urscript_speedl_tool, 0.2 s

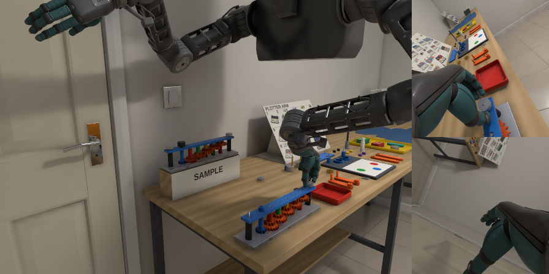R -322 -84 663, -87 44 21, -16 15 -98, 96, tips 15 -12 123, 21 106 124, 4 106 125, -13 107 122. L 323 356 862, 0 100 0, -63 0 -77, 34, tips 15 -22 124, 23 -71 125, 6 -71 125, -10 -40 66. Base. Camera 451, 0 23 97, 100 2 0

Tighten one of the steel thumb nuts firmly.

speedl(in_tool([0.000, 0.000, 0.000, 0.00, 0.00, 0.00]), a=5) # right
rq_move(0) # right
set_thumb([0.000, 0.000, 0.000]) # right
set_index([0.000, 0.000, 0.000]) # right
set_middle([0.000, 0.000, 0.000]) # right
set_ring([0.000, 0.000, 0.000]) # right
speedl(in_tool([0.000, 0.004, -0.002, -0.01, 0.01, -1.82]), a=5) # left
rq_move(164) # left
set_thumb([0.000, 0.000, 0.000]) # left
set_index([0.000, 0.000, 0.000]) # left
set_middle([0.000, 0.000, 0.000]) # left
set_ring([0.000, 0.000, 0.000]) # left
set_base([0.000, 0.000, 0.00])
